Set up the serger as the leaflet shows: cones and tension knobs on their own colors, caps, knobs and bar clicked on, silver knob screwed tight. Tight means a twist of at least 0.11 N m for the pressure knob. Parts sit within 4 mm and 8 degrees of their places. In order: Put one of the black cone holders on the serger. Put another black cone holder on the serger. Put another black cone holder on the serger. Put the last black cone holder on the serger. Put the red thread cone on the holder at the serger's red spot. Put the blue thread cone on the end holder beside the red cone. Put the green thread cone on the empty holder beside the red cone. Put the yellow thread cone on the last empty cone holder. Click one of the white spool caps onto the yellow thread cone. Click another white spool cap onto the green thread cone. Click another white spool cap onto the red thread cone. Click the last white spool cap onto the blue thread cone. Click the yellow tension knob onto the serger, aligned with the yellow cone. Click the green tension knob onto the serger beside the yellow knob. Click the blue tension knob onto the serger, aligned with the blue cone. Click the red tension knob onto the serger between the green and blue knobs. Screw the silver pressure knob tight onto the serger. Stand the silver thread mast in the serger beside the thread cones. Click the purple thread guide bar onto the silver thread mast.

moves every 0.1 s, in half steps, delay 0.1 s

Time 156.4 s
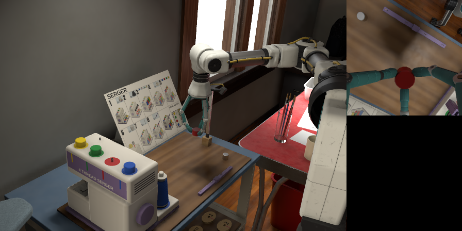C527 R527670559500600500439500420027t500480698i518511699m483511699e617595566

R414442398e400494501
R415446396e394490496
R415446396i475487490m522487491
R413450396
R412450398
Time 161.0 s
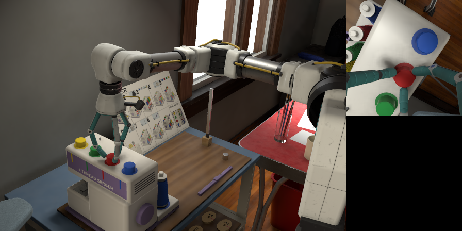C527 R463651486499600499440499420032t500479697i520512698m479511698e541591536

R587474585501470498500m493505501e584494575
R597496595500466500500e599502581
R600514599500464500500t500499501i501501501e611510582
R601526597500464500500e616514575
R599532596501464498500
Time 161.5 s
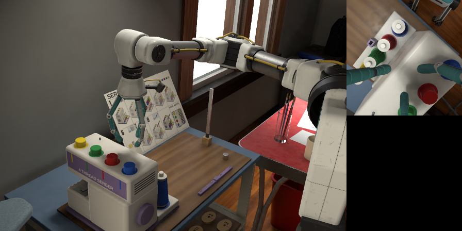C527 R480648504499600499458499409052t500468699i528516699m472517699e560591552

R598536594501464498500
R599542592501464498500
R598544594501464498500
R596546593501466498500
R596546593503466499500
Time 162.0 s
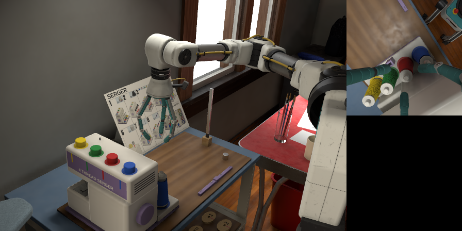C527 R499656523500600499482499402052t500468700i528516700m472517699e585595563

R597548591502464501500
R594550592502464501500
R595552590500464500500e621498510
R595554590501464498500
R592554591501464498500
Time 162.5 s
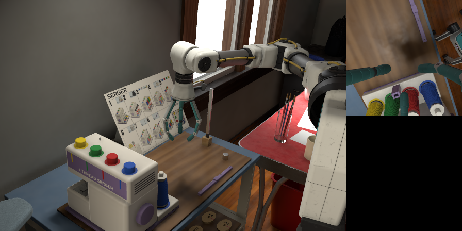C527 R518667543500600499507499400052t500468700i528516700m472517699e609596566

R593556589502464501500
R593558589502464501500
R593560589502464501500
R591562589500464500500
R591564589500464500500
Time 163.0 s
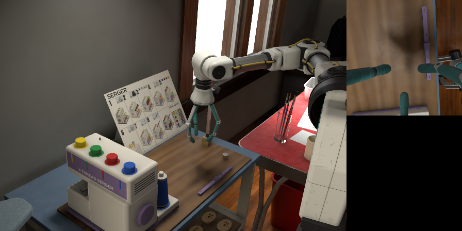C527 R536679562500600499531499405052t500468700i528516700m472517699e629596565

R590566586502464501500
R590568586502464501500
R588572585502464501500
R585576582502464501500
R581582578502466501500
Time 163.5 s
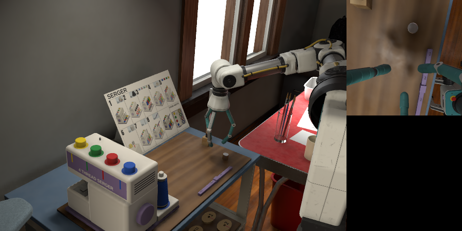C527 R554693580500600499554499416052t500468700i528516700m472517699e641594562

R575586571502466501500
R557580551503476499500
R533566531
R515542510
R506520502
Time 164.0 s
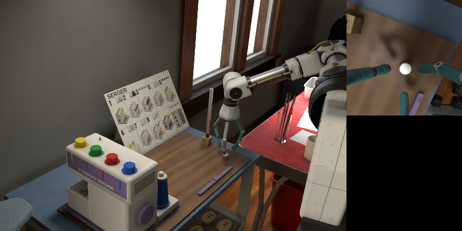C527 R566710592501600499568499427052t500468700i528516700m472517699e642595561

hold
hold
hold
R500518496t500503500i497498500m502499501
R499536497499500502500t500509500i492495500m507496501
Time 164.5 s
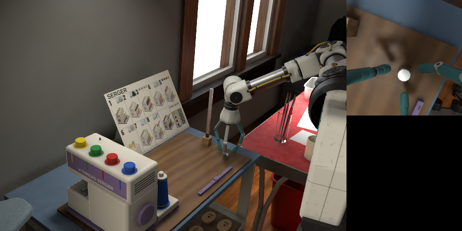C527 R566712592500600500568500427051t500468700i528516700m472516699e642595562

R500536496t500512500i489494500m510494500
R499522497t500512500i489494500m511493500
Rt500511500i490494500m511494500
Rt500508498i490494497m510494497
Rt500517494i479487491m520488491
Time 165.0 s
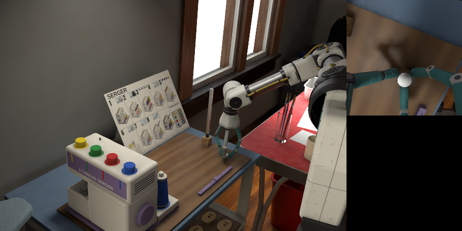C527 R566717592500600500568500427022t500483700i515509700m485509700e640597562

Rt500520492i475485488m524486489
hold
Rt500519492i475484488m524487489
R501492498
R501484498i475483488m524486489
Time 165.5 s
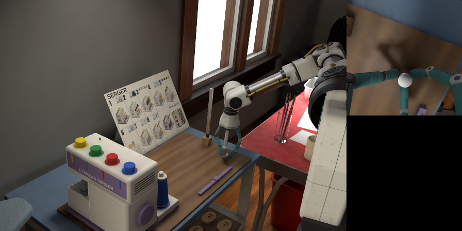C527 R566717592500600500568500427019t500485698i514509699m486508699e640597562

R494468493500496500500
R483450484500488500500
R462432472500482500500
R437418457500476500500
R420410446501476498500
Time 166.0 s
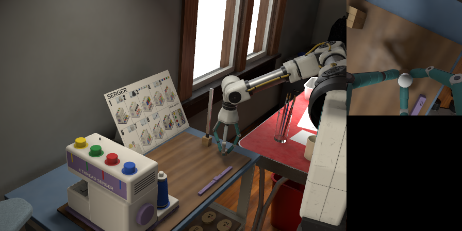C527 R561707589499600500574500433019t500484698i514509699m486508699e641595562

R410408440501474498500e461502512
R406408438501476498500e454500514
R403410437500474500500
R401414434500476500500
R402416432500474500500t500518494i475482487m524487489
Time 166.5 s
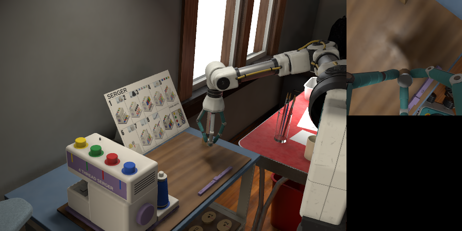C527 R542690577500600500585500447019t500484698i514509699m486508699e631596564

R400418432500476500500
R400420432500474500500
R398422433500474500500
R397424430500474500500e401498505
R397426430500476500500e398492502
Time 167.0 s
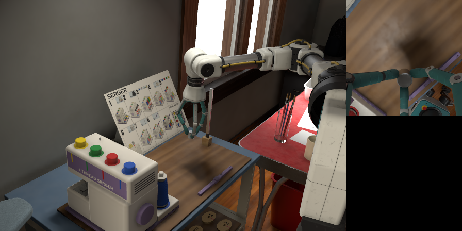C527 R522674564500600500593500462019t500484698i514509699m486508699e614597566

R395428429500476500500e391488497
R395430429500476500500
R393432429502476501500
R392434426502476501500
R392438426502474501500
